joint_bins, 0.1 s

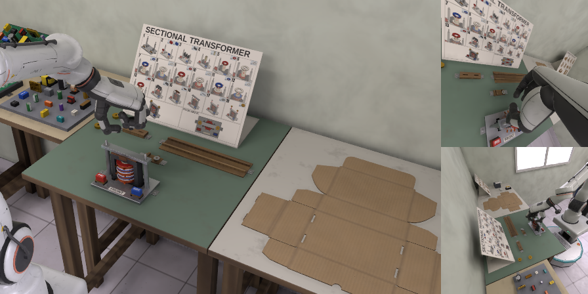R joints -9 -11 122 -57 61 59, 534 -28 136, 2 -2 -100, 69 -72 2, 5, tips 25 48 155, 25 86 157, 8 62 105, -14 57 94, -30 55 84. Torso joints 357. Base. Camera -438 -604 899, 77 24 -58, 33 -94 5

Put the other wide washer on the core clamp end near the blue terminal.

132 141 119 125 130 137 9 128 128 128 128 128 128 128 128 128 128 128 128 128 128 128 128 128 128 128
